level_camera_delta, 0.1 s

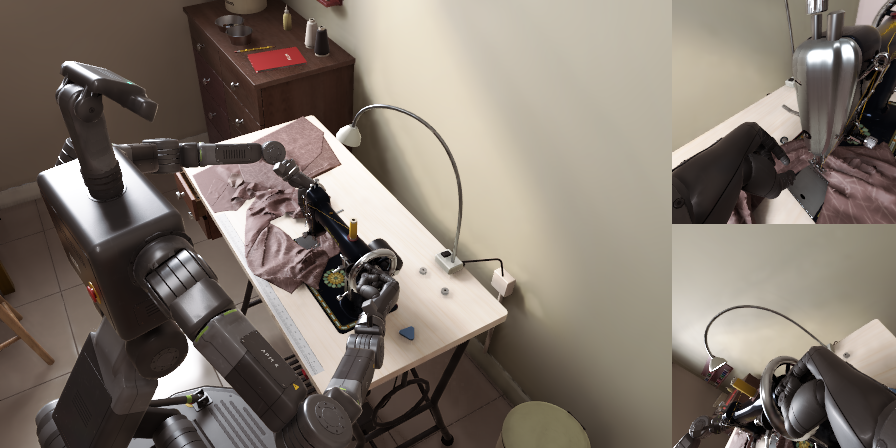R 75 992 935, -41 1 91, 91 0 41, 0, tips 21 44 80, 17 47 124, 6 44 75, -10 40 66, -22 38 60. L -66 1134 1274, 5 90 -42, -100 1 -8, 1, tips 15 -35 124, 16 -59 125, 6 -43 74, -10 -40 66, -21 -39 60. Base. Camera 1967, 0 67 74, 100 0 0

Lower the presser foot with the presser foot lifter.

R494502504500500500500t500500500i500501500m500500500r500500500l500500500 L520468509485489497499t500500500i500499499m500500501r500500500l500500500 B500500500
